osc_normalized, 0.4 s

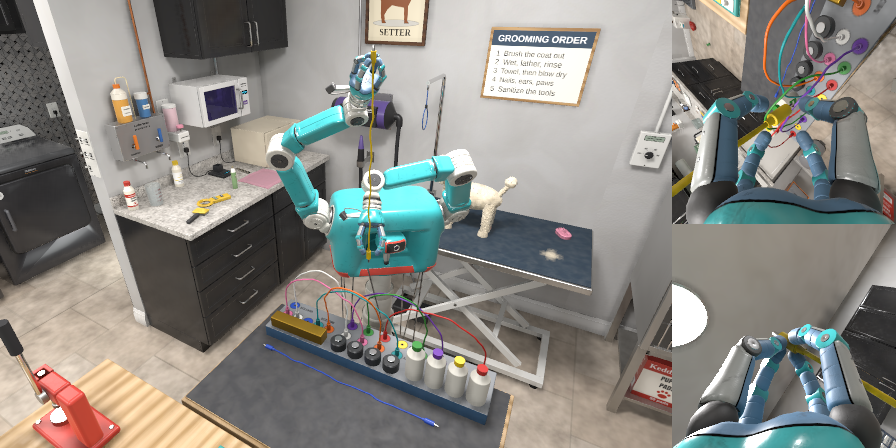R 371 -139 1809, 67 8 74, 45 75 -48, 7, tips 0 -5 122, 16 0 122, 0 15 122, -6 0 123. L 381 -126 1266, 59 -12 -80, -69 -58 -43, 44, tips 0 29 123, 29 0 123, 0 -29 123, -29 0 123. Base. Camera 1381 -332 1923, -87 9 -48, 11 99 -1

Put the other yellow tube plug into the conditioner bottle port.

[0.000, 0.000, 0.000, 0.000, 0.000, 0.000, 1.00, 0.000, 0.000, 0.000, 0.000, 0.000, 0.000, 0.000, -0.005, -0.006, 0.000, 0.000, 0.000, 0.022, -0.001, -0.013, 0.000, 0.000, 0.000, 0.29, 0.000, 0.000, 0.000, 0.000, 0.000, 0.000, 0.000, 0.000, 0.000, 0.000, 0.000, 0.000, 0.000, 0.000, 0.000]
